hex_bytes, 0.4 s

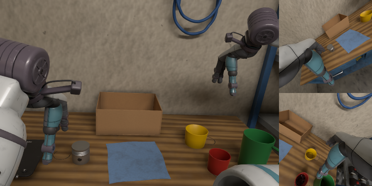R 337 253 814, 0 100 0, -9 0 100, 119, tips 21 -14 152, 30 130 154, 6 130 155. L -193 331 503, 0 100 0, 9 0 -100, 119, tips 21 14 152, 30 -130 154, 6 -130 154. Camera 1447, 2 35 93, 100 -7 0

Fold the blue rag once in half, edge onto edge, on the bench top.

8C57E989B8017FF7AC0F180085A80D8007A680D8007A680087A74F85A7FF80181E0F28007A680D80085A80D80085A800
